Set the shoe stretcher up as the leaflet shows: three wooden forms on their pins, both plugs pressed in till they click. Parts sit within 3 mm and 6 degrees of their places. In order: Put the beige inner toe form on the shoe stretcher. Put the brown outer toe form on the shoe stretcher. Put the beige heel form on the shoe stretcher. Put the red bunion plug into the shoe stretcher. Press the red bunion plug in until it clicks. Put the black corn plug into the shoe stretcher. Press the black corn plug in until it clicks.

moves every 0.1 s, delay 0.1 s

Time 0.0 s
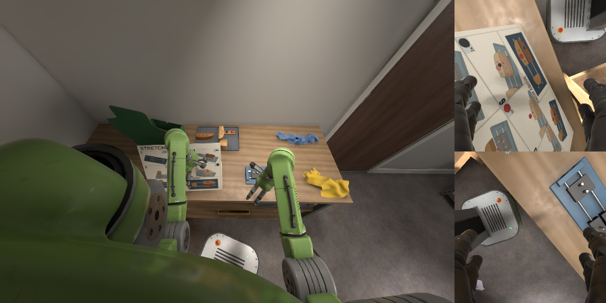C556 R540667314492600503563503578126t518426647i518574647m482574647r482426647e552623237 L462668333507600502456505410126t518574647i518426647m482426647r482574647e461628259

R500499499 L500499499
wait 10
Re500499500 Le500506501
hold
hold
hold
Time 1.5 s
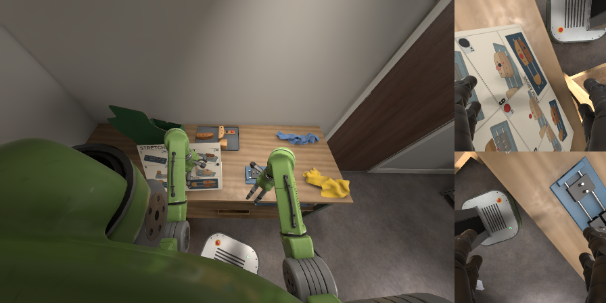C556 R540667314492600503563503578126t518426647i518574647m482574647r482426647e552622237 L462667334507600502456505410126t518574647i518426647m482426647r482574647e461629259

hold
B500500501
B500498505
B499495512
B499491520
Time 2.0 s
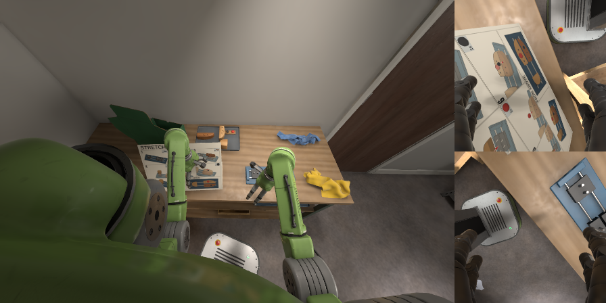C556 R540667314492600503563503578126t518426647i518574647m482574647r482426647e552622237 L462667333508600502456505410126t518574647i518426647m482426647r482574647e461629259

B499488528
B498485536
B498483543
B498480549
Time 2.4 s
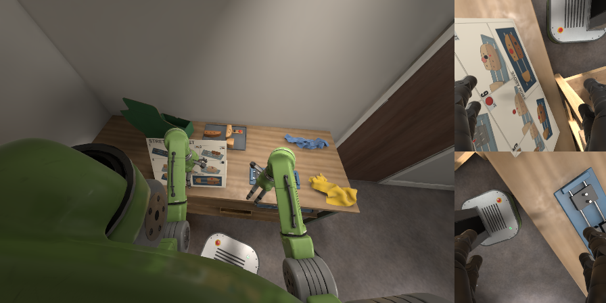C556 R540667313492600503563503578126t518426647i518574647m482574647r482426647e551622237 L462667333507600502456505410126t518574647i518426647m482426647r482574647e461629260

R500500499 B498477555
B498474561
B498472566
B497471571
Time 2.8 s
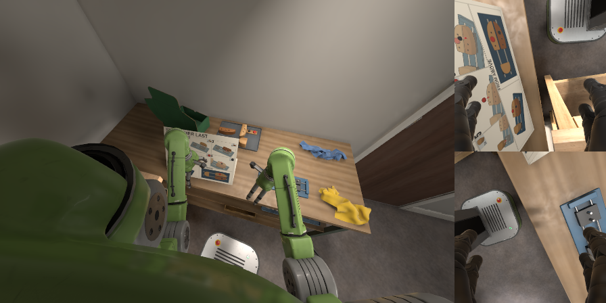C556 R540667314492600503563503578126t518426647i518574647m482574647r482426647e552622237 L462667333508600502456505410126t518574647i518426647m482426647r482574647e461629259

B497470575
B498468578
L500500499 B498466580
B498466582
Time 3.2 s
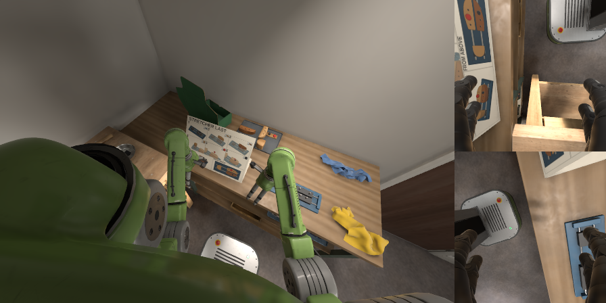C555 R540667314492600503563503578126t518426647i518574647m482574647r482426647e552622237 L462667334508600502456505410126t518574647i518426647m482426647r482574647e462629259

B498466583
B498465583
B497465583
B497466581
